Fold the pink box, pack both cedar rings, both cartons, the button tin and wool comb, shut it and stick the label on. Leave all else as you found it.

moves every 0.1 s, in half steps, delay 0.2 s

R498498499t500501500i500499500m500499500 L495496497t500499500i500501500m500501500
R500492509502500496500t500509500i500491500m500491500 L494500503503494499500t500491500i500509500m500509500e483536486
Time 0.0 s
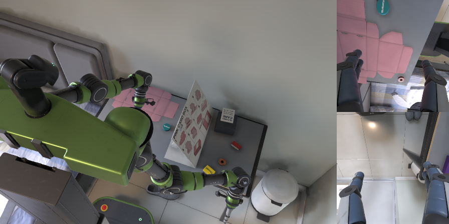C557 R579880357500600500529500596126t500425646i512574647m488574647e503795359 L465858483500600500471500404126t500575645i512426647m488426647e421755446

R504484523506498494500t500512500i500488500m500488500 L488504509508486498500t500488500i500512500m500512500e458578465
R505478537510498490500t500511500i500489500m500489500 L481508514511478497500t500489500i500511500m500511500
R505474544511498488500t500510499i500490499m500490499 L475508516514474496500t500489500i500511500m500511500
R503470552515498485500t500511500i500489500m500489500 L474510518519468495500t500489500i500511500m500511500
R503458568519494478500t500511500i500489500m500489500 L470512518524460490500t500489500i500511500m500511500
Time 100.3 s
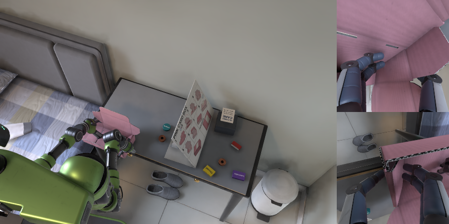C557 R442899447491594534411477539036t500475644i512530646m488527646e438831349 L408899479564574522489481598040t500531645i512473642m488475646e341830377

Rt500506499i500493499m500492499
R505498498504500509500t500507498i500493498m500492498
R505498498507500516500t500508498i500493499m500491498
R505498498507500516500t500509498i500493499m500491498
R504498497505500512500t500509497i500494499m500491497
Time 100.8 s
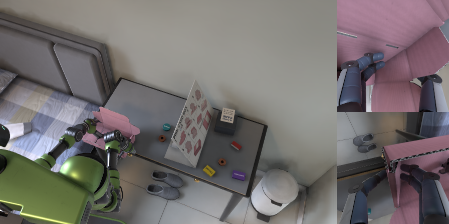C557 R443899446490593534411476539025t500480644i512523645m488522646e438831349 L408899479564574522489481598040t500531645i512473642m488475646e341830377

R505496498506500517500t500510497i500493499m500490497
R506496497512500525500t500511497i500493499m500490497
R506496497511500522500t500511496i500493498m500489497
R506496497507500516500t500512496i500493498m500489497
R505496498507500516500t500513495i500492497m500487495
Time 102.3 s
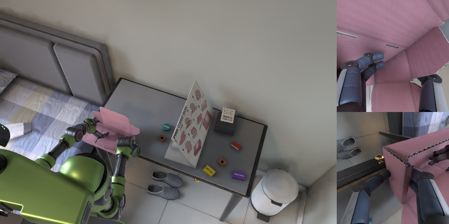C557 R445899446467584544420451534011t500488643i512515646m488516647e440832342 L408899479564574522489481598039t500531645i512473642m488475646e341830377

hold
R501492498t500516493i500489496m500482492
R500490496499502497500t500512495i500492497m500485493
R500488496496504491500t500510496i500494497m500487494
R499490497492502482500t500508497i500495498m500488495 L489526499t500495499
R498492499489502474500t500507497i500496498m500489495 Li500499504
R497496501485500469500t500506498i500497499
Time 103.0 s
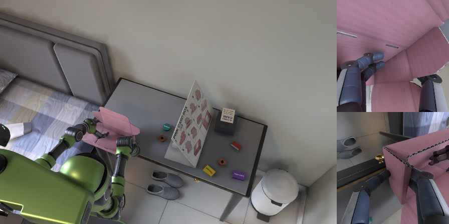C557 R445899445469585543419452535011t500487643i512515646m488516647e440832342 L408899479564574522489481598039t500531645i512473642m488475646e341830377

R496500500487502470500
R497502501490500476500t500505499i500497499m500490496
R498504499493500484500t500505498i500498499m500491496
Rm500492497
Rt500502499i500501500m500494498
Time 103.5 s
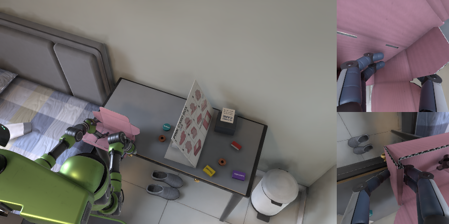C557 R445899445486592537412471539011t500487644i512515646m488515646e439832346 L408899479564574522489481598039t500531645i512473642m488475646e341830377

Rt500503499i500499500
Rm500493498
Rt500505498i500497499m500492497
hold
Rm500491497
Rt500504499m500492498
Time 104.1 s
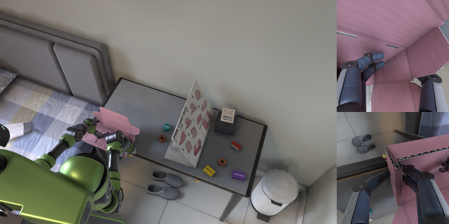C557 R444899445489593535411475539012t500487644i512516646m488515646e438832347 L408899479564574522489481598039t500531645i512473642m488475646e341830377

Rt500502500i500499500m500497499
Rt500499500i500501500m500501500
Rt500498500i500502500m500502500
Rt500497500i500503500m500502500
Rt500496500i500504500m500503500
Rt500489501i500510500m500509500
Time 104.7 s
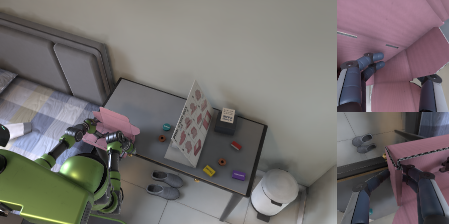C557 R445899445489593535411475539015t500486644i512517646m488518646e438832347 L408899479564574522489481598039t500531645i512473642m488475646e341830377

Rt500486501i500514500m500513500
Ri500514500m500513499
Rt500493500i500511500m500510499
hold
R504484500500500504500t500498500m500499500
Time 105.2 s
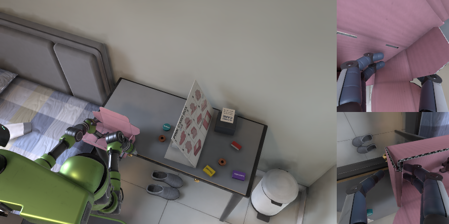C557 R444899445489593535411475539042t500472645i512532646m488531647e438832347 L408899479564574522489481598039t500531645i512473642m488475646e341830377

R508460502500498509500i500499500m500496500
R516442504499498518500m500495500
R518438508499496527500i500495500m500495500
R525448509500494534500i500494500m500495500
R534464509499492536500i500494500m500497500
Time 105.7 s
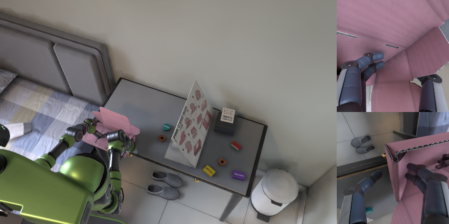C557 R445894445485593535412471538050t500469645i512538646m488534646e439832347 L408899479564574522489481598039t500531645i512473642m488475646e341830377

R536486506499494531500m500500501
R536508501500496525500
R525520500
R516524500501498507500
R506524501 Li500498504
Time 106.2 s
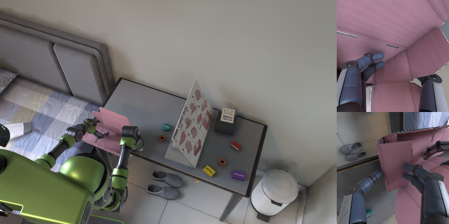C557 R451888447463587533419453536046t500468645i512532646m488530647e442831350 L408899479564574522489481598039t500531645i512473642m488475646e341830377

R502524501i500495500
R500526500i500491500
R500526500i500489500m500496499 L488528500
R501524498i500487499
Ri500485499m500493499
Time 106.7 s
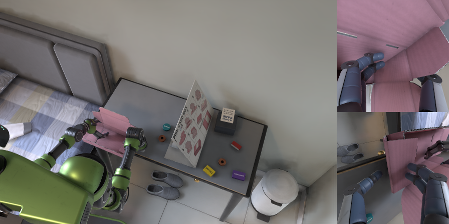C557 R452891447459585533421449534051t500468645i512539647m488535647e443831351 L408899479564574522489481597039t500531645i512474642m488475646e341830377

R501516498i500483499m500492499
R500510500i500481498m500490499
R500504500i500479498m500489499 L488530500
R500498500i500478498m500489499
R501494498i500478497m500489498
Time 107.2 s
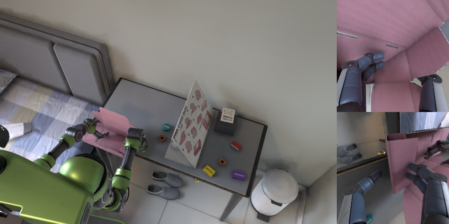C557 R452891447458584534422448534052t500468645i512540647m488536647e443831351 L408899479564574522489480597039t500531645i512474642m488475646e341830377

R501490498i500479496 L489528499
R501484498m500497499
R500476500m500504501
R498478499i500492498m500506501
Ri500500501
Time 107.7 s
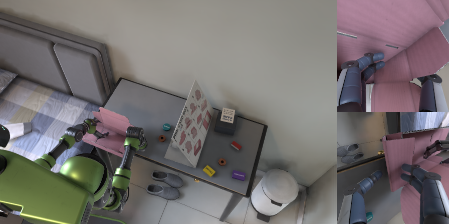C557 R453889447459585533421449534040t500468645i512527646m488524645e443831351 L408899479564574522489480597039t500531645i512474642m488475646e341830377

Ri500509502
R500498500i500513503
Ri500512502
Ri500508501
R501502498503502504500t500495500i500510500m500506500
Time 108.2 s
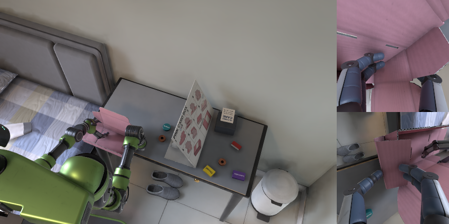C557 R452886446460586533421450535041t500468645i512523646m488530646e442831350 L408899479564574522489480597039t500531645i512474642m488475646e341830377

R503508490513506509500t500494500i500509500m500507500
R505512482523510520500
R503516479528512527500
R496516482530512533500
R487518486530512533500
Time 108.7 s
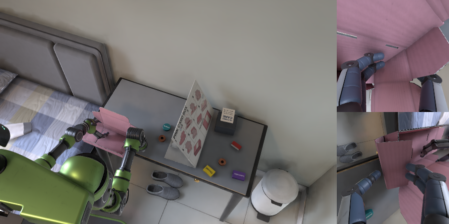C557 R453887445458582538424445534055t500463645i512537646m488535646e442832347 L408899479564574522489480597039t500531645i512474642m488475646e341830377

R478516490527512526500
R462514499517510511500
R450510507506508494500
R447510514495504477500
R453510515487502465500
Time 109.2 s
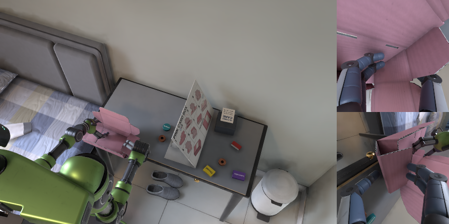C557 R450889443447564556438426527057t500463645i512538646m488536646e440833336 L408899479564574522489480597039t500531645i512474642m488475646e341830377

R462508515484500459500
R469508515485500462500
R481506510488500473500 L489526499
R490504506
hold
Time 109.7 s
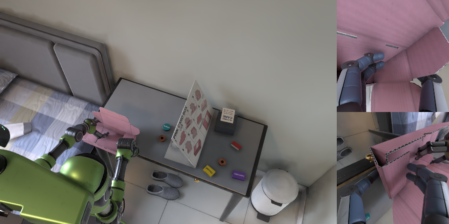C557 R441891445463577552425443533059t500462645i512538646m488536646e439833337 L408899479564574522489480597039t500531645i512474642m488475646e341830377

Rt500502501 L489528499
Ri500499500m500499500
Rt500506500i500496500m500496500
R497506505499500497500t500515497i500489499m500490499
R493510508495500493500t500525494i500482497m500483497
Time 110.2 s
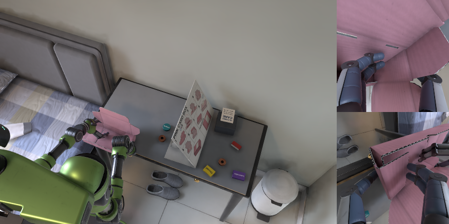C557 R441892446469581549421449535060t500460646i512538646m488536646e439833339 L408899479564574522489480597039t500531645i512474642m488475646e341830377

R491518511489498483500t500528492i500480496m500481496
R492522510483498472500t500520494i500488497m500489497 Li500498505
R491524509482498470500t500520495i500490498m500492499 Lt500493499m500501500
R491524509484498471500i500495499 Lt500492499i500499505m500502500
R494524506487498479500i500495499 Lt500490498i500499504
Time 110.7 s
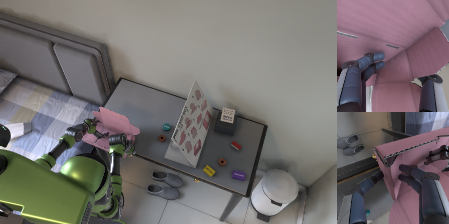C557 R441894446476586545417458537029t500473643i512521644m488518643e439832342 L408899479563574522489480597040t500532645i512475641m488475646e341830377

R496522507489498487500i500496500m500497500 Lt500491498
R498522504492498493500t500514497i500496499m500497499 L490530501t500491499
R498520504493498496500t500513497m500496499 Lt500492499i500498504
R499520502495498497500i500496499 Lm500499500
R499520502t500512497m500496499 Lt500493499i500497505
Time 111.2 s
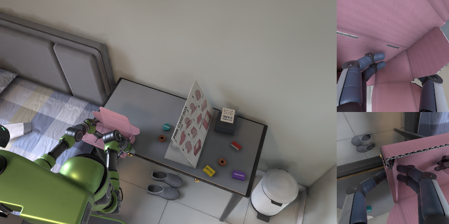C557 R442896446491593536412476540017t500481641i512515643m488514643e438832348 L408899479564574522490480598039t500532645i512475642m488477646e341830377

R501518503497498501500i500496499m500495499
R502518501t500511497i500495498m500494498
R502518501t500517495i500488497m500488497 Lt500492499
Rm500487496 Li500498504
hold
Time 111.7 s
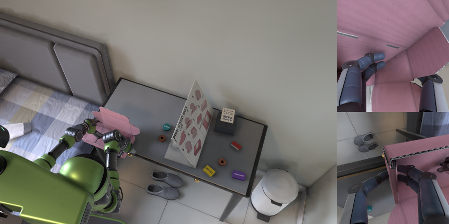C557 R443897445492593535411478539013t500485640i512515643m488515643e438831348 L408899479564574522489480597039t500532645i512475642m488476646e341830377

R499518502
Ri500488496 Lt500493499
hold
Li500498504
hold
hold
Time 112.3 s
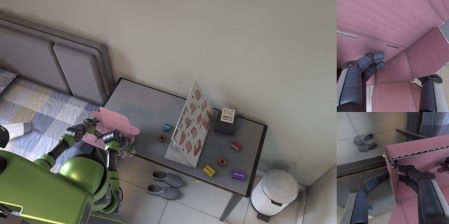C557 R443897445492593535411478539010t500487640i512515644m488515643e438832348 L408899479564574522489480597039t500532645i512475642m488476646e341830377

R499514502501500507500
R499510502503502511500
R502508501506502517500
R502506501506500522500
R504506500507500524500
R504504500510500524500 Lt500494499i500498505m500499500
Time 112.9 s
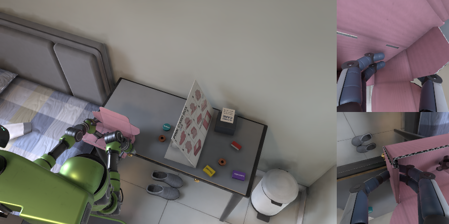C557 R444897445488592537412473539011t500487640i512515644m488515644e438832347 L408899479564574522489480597039t500532645i512474642m488476646e341830377

R504504500508500518500m500484494
R504504500506500515500 L489528499
Rt500512496i500486494m500483493
hold
hold
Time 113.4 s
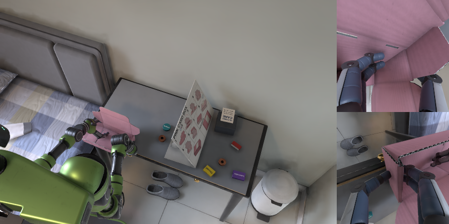C557 R444897445477588541416461537010t500489640i512516645m488517645e439832343 L408899479563574522489480597039t500531645i512474642m488476646e341830377

hold
R495504504497502494500t500505498i500492497m500490496 Li500498504
R489506508493502487500t500500499i500499500m500499500
R484510509492500482500t500498500i500501500m500501500
R484514509490500481500t500498500i500503500m500503500
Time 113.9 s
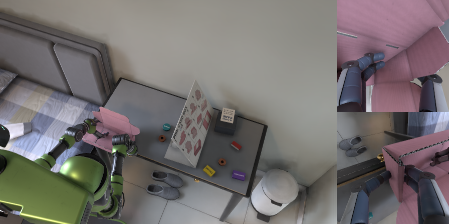C557 R444897445476588541416460537011t500489640i512516645m488517645e439832343 L408899479563574522489480597039t500532645i512475642m488475646e341830377

R484516509492500482500t500498501i500504500m500504500 Lt500493499m500501500
R486516508493500484500t500495502i500507500m500507500
R490512506t500491505i500507501m500506501
Rt500489505i500507501
R496506503t500490504i500505501
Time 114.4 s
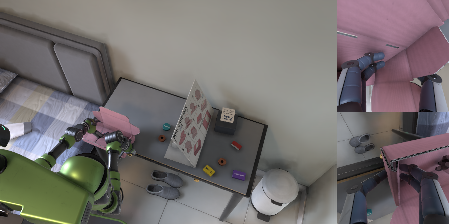C557 R442898446488592536412473540026t500480641i512523646m488523646e438832347 L408899479563574522489480597039t500532645i512475642m488476646e341830377

Rt500492502i500504500m500501500 Lt500494499
Rt500499500i500501500m500501500 L489530499t500495499m500499500
Rt500503499i500499500 L489528499i500497504
Ri500498500 Lt500496499m500498500
Ri500498500
